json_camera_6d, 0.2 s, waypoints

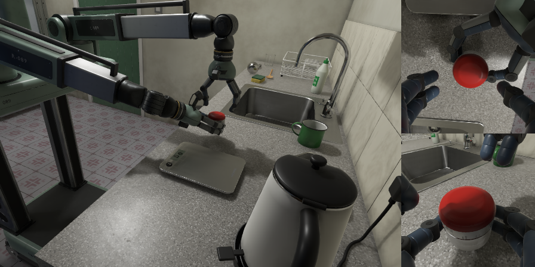R 50 -36 828, 77 22 61, 46 47 -75, 55, tips 0 -36 145, 12 35 146, -12 36 146. L 63 -100 800, -4 88 48, -92 -22 33, 78, tips 0 48 146, 12 -47 147, -12 -47 147. Camera 1342, 9 -87 -49
{"right": {"position": [0.050, -0.036, 0.828], "rotation": [0.452, -0.853, -0.262, 0.458, 0.474, -0.752], "gripper": 0.055, "thumb": [0.000, -0.036, 0.145], "index": [0.012, 0.035, 0.146], "middle": [-0.012, 0.036, 0.146]}, "left": {"position": [0.063, -0.100, 0.800], "rotation": [-0.389, 0.425, -0.817, -0.920, -0.218, 0.325], "gripper": 0.078, "thumb": [0.000, 0.048, 0.146], "index": [0.012, -0.047, 0.147], "middle": [-0.012, -0.047, 0.147]}}

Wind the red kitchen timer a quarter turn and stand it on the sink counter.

{"right": {"position": [0.030, -0.023, 0.792], "rotation": [0.452, -0.853, -0.262, 0.458, 0.474, -0.752], "gripper": 0.040, "thumb": [0.000, -0.008, 0.137], "index": [0.012, 0.013, 0.141], "middle": [-0.012, 0.013, 0.141]}, "left": {"position": [0.074, -0.145, 0.794], "rotation": [-0.389, 0.427, -0.816, -0.913, -0.060, 0.404], "gripper": 0.078, "thumb": [0.000, 0.048, 0.146], "index": [0.012, -0.047, 0.147], "middle": [-0.012, -0.048, 0.147]}}
